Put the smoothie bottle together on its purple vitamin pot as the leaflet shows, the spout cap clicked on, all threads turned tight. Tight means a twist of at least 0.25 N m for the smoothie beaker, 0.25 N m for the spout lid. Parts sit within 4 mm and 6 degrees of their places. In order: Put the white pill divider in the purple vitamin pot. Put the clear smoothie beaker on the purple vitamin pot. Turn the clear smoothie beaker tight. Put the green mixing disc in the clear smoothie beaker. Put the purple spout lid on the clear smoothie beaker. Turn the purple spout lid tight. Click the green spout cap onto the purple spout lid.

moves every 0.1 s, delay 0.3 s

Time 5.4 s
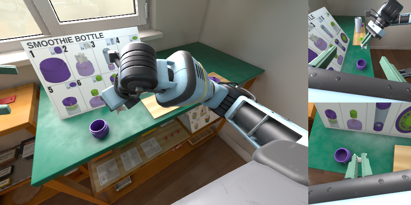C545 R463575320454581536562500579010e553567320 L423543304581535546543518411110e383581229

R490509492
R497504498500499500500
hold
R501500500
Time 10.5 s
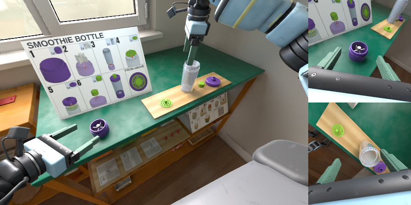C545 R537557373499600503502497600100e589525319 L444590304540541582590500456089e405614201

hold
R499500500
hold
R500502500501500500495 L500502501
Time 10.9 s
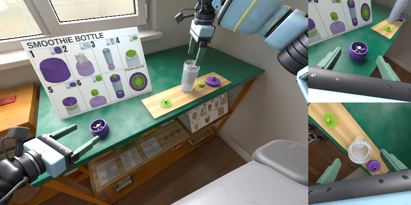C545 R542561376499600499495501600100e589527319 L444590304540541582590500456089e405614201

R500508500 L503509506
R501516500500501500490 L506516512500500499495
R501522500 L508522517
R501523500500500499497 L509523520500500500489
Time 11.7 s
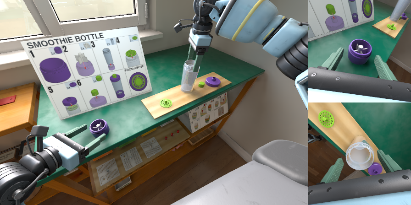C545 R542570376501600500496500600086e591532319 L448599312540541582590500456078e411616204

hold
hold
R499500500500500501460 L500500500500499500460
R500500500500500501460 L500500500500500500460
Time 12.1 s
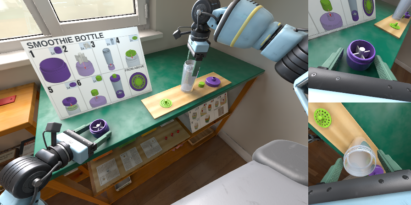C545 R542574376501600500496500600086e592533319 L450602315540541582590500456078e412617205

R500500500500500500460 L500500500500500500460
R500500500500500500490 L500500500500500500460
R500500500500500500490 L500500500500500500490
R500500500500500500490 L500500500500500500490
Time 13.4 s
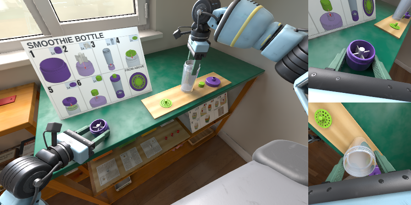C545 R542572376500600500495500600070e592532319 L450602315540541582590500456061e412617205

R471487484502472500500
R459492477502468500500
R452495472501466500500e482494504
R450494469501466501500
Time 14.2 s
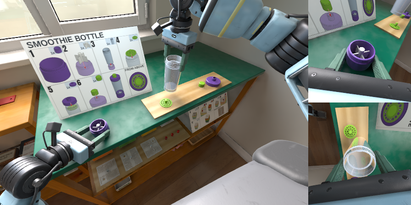C545 R514561360497600503424496565070e580527321 L450601315540541582590500456061e412617205

R451495466501465502500
R450496466500465502500
R450496466500465502500e462494498
R450497466500465502500
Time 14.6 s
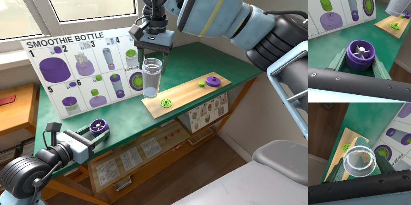C545 R493558345493600501402493519070e567526323 L450601315540541582590500456061e412617205

R450497466500464502500
R451500466500464502500
R455504469500465502500
R461508473499468501500
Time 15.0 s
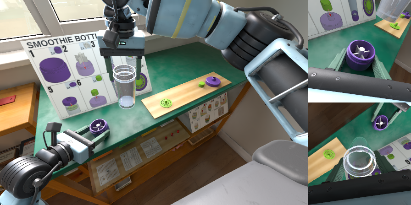C545 R471557331492600497406491467070e549524321 L450601315540541582590500457061e412617205

R472512480499475501500
R482513487500482501500
R492508494500491501500
R498503498500497500500
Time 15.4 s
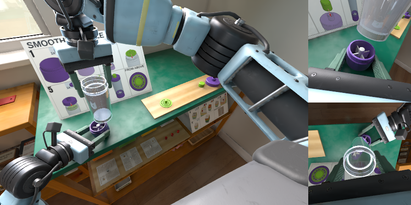C545 R455560319493599491431489428070e533526317 L450601315540540582590500456061e412617205

R500500500
hold
R500500500
R500504501
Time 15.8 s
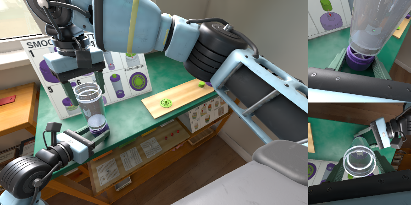C545 R452562317493599491438488423070e531528316 L450601315540541582590500456061e412617205

R501507502
R500507501
R499505499
R498503497
R498501497
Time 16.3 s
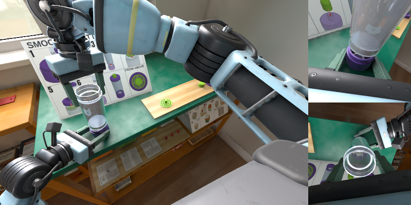C545 R453564318493599491438489423070e531529316 L450601315540541582590500456061e412617205

R497500497
R497500497501500500500
R497500496502500499500
R496501495504500497500
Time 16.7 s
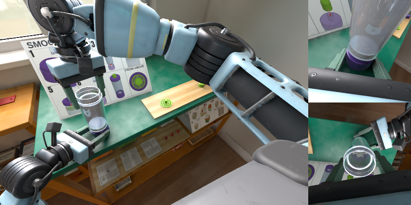C545 R452565317493599491438489423070e530529316 L450601315540541582590500456061e412617205

R496502495505500496500 L500500500
R496502496505500496500
R498502498503500498500
hold
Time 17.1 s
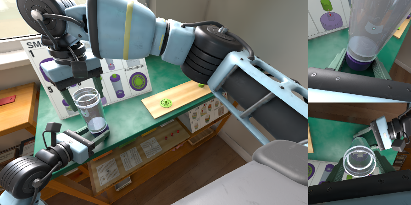C545 R450566315497600496437495422070e527527314 L450601315540541582590500457061e412617205

hold
hold
R500502500500502500500
R500502500500514500500
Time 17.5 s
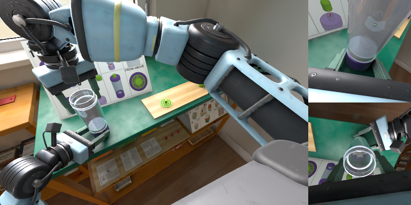C545 R450566314500600500437500422070e525527313 L450601315540540582590500456061e412617205

R500502500500528500500
R500502500499541500500
R500502500499549500500
R499502500499553500500
R499502500499554500500
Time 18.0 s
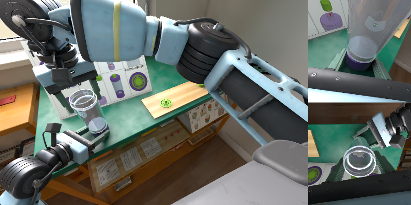C545 R449566314500600500418500443070e525526313 L450601315540540582590500456061e412617205

R499502500499554500500
R499502500499554500500e500494499
R499502500499555500500
R500502500500554500500
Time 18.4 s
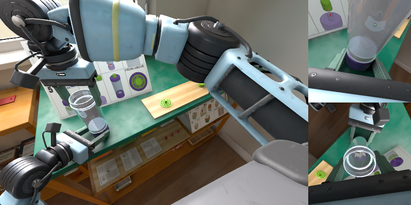C545 R449566314500600500401500516070e525525313 L450601315540540582590499456061e412617205

R500502500500554500500
R500502501499555500500
R499502501499554500500
R499502501499554500500
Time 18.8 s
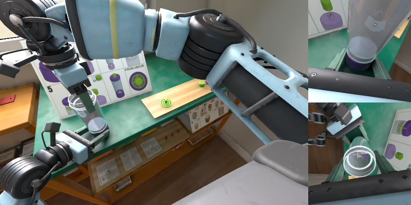C545 R449566314500600500442500581070e526522312 L450601315540540582590499456061e412617205

R500502501499555500500
R500502501499555500500
R500502501499554500500
R500502501499554500500
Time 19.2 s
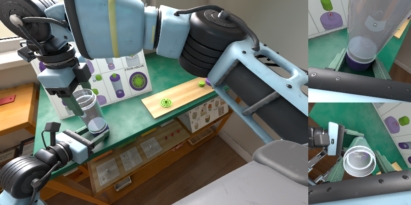C545 R449566314500600500517500598070e526521312 L450601315540541582590499457061e412617206

R500502501499555500500
R500502501499554500500
R500502501499554501500
R501502501499555501500
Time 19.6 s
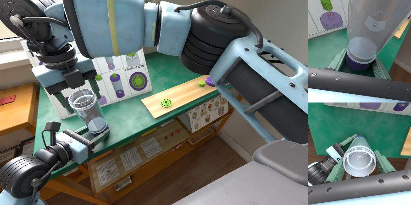C545 R449566315500600500583499556070e526519312 L450601315540541582590499457061e412617206

R501502501499555501500
R500502501499555500500
R500503500499554500500
R500503500499552500500e501492498
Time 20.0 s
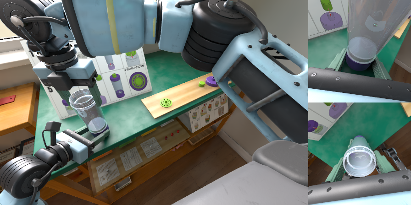C545 R450566315500600500598500480070e527517311 L450601315540541582590500456061e412617206

R501502500499545501500
R501502501500534500500
R500502501500519500500
R500502501
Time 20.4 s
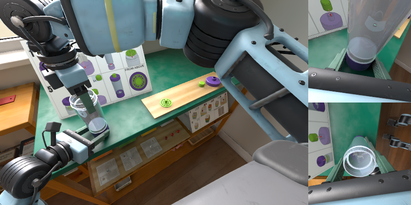C545 R450567315500600500557500418070e527514310 L450601315540541582590500456061e412617205

hold
hold
R500502501500500500514
hold
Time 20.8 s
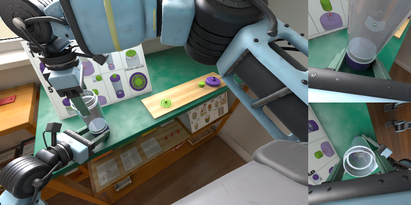C545 R450567315500600500536500407070e527513310 L450601315540540582590500456061e412617205

hold
hold
hold
hold
R501500500500493500500
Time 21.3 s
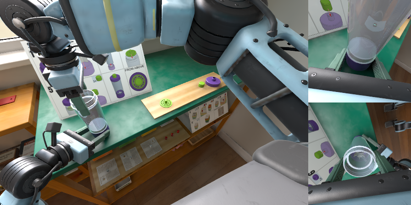C545 R449567315500600500536500407080e526514310 L450601315540540582590500456061e412617205

R500500500500480500500
R500500500501466501500
R500500500501455501500
R501500500500449500500
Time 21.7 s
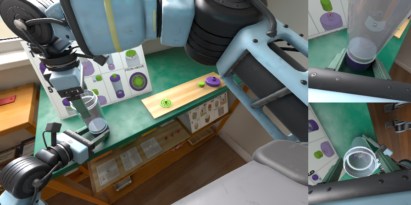C545 R450567315500600500544500410084e527514310 L450601315540540582590500456061e412617205

R500500500500447500500
R499500500501447500500
R500500500501447500500
R500500500501447500500
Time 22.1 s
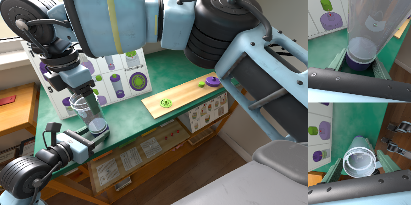C545 R450567315500600500590500457084e527517312 L450601315540540582590500456061e412617205

R500500500501447500500
R500500500500447500500
R500500500500447500500
R500500500500447500500
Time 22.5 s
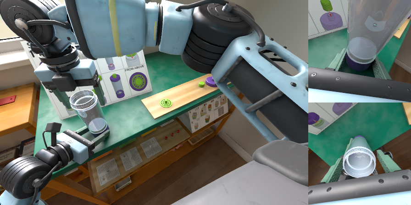C545 R450567315500600500594500534084e526520312 L450601315540540582590500456061e412617205

R500501500501447501500e500501501
R500500500501447501500
R500499500501447500500
R500500500500447500500
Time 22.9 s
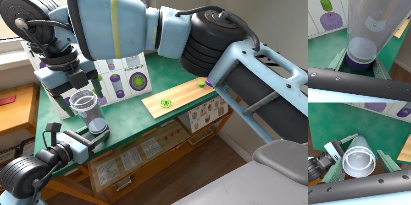C545 R450567315500600500543500590084e526522313 L450601315540540582590500456061e412617205

R500500500500447500500
R501500500500447500500
R500500500501447500500
R500500500501447500500
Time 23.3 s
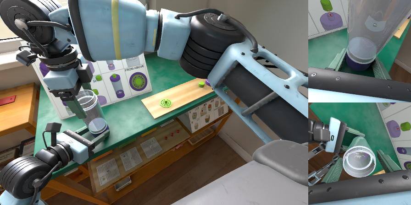C545 R450567315500600500466500594084e526524313 L450601315540540582590500456061e412617205

R500500500500447500500
R500500500500452500500
R500500500500462500500
R500500500500475500500
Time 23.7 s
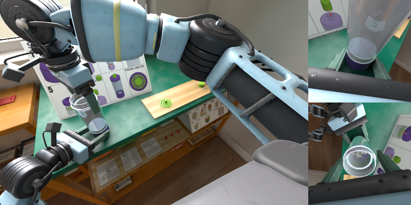C545 R450567315500600500409500542084e526525313 L450601315540540582590500456061e412617205

R500500500500489500500
R500500500500497500500
hold
R500500500500500500460
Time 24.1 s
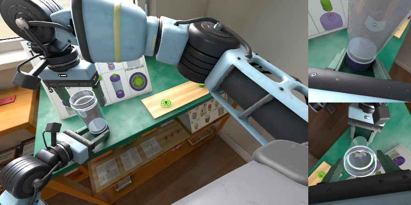C545 R450567315500600500400500495084e526526313 L450601315540540582590500456061e412617205

R500500500500500500460
R500500500500500500460
R500500500500501500460
R500500500500501500490
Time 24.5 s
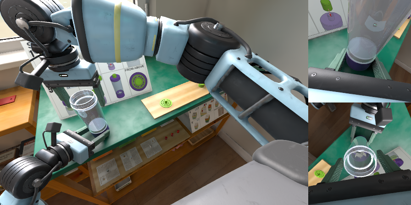C545 R450567315500600500400500493076e526526313 L450601315540540582590500456061e412617205

R500500500500500500490
R500500500500507500490
R500501500500521500500
R500501500500535500500
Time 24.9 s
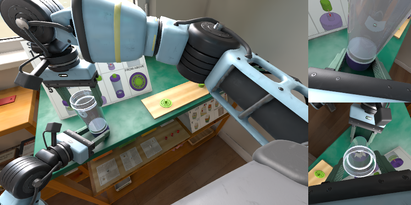C545 R450567315500600500400500494071e525526313 L450601315540540582590500456061e412617205

R500501500500546500500
R500501500500553500500
R500501500500555500500e501492499
R500501500500555500500
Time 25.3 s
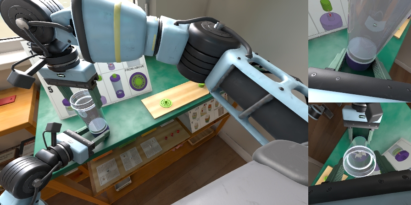C545 R450567315500600500405500531071e526526313 L450601315540540582590500456061e412617205

R500501500500556500500
R500501500499555500500
R500501501500555500500
R500501501500556500500
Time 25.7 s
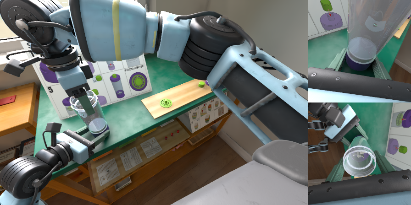C545 R450567315500600500457500590071e526523313 L450601315540540582590500456061e412617205

R500501501500556500500
R500501501500555500500
R500501501500555499500
R500501501500555499500
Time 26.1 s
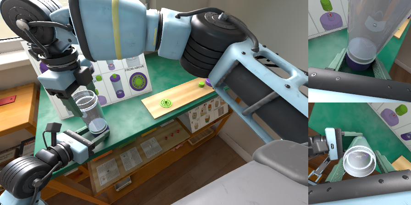C545 R450567315500600500537501593071e526522313 L450601315540541582590500456061e412617205

R500501500500556499500
R500501500500555499500
R500501501500555499500
R501501501500555500500
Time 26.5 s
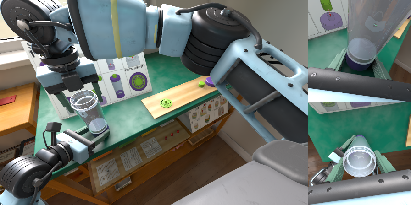C545 R450568315500600500593500537071e527520312 L450601315540541582590499456061e412617206

R501501501500556500500e501492498
R500501501499551499500
R500501500499542499500
R500501500500533500500
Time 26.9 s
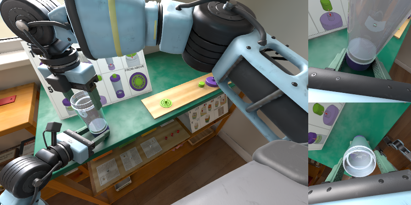C545 R450568315499600500591501458071e527517312 L450601315540541582590500456061e412617206

R501501500500525500500
R500501500499515500500
R500500500500507500500
R499500500500503500500
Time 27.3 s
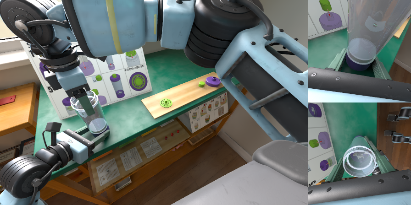C545 R450568315500600500554500416071e527515311 L450601315541540582589500455061e412617205

hold
hold
R500500500500505500500
R500500500500508500500
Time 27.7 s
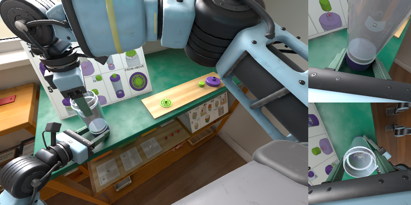C545 R450568315500600500546500411070e527515311 L450601315541540582589500455061e412617205

hold
hold
R500500501500503500516
hold
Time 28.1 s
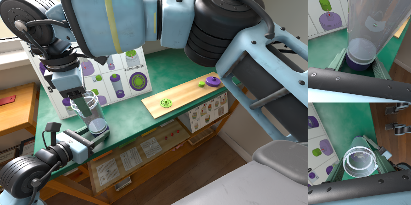C545 R450568314500600500542500409070e527515311 L450601315541540582589500455061e411616205

hold
hold
hold
hold
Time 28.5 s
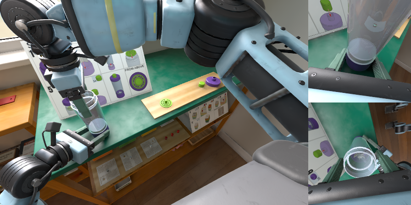C545 R450568315500600500540500408086e527515310 L450601315540540582590500456061e412617205

R500489499
R501477499500499500496
R502469501501495499500
R506470503502490497494
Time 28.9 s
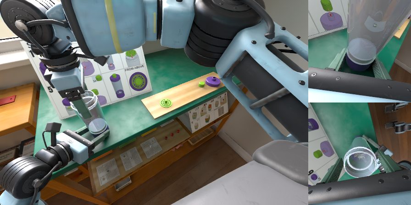C545 R450566315500600500539500408086e527514310 L450601315540540582590500457061e412617205

R514478505503485495500
R524487508504480494490
R536498514506474493500
R546507518508470492490
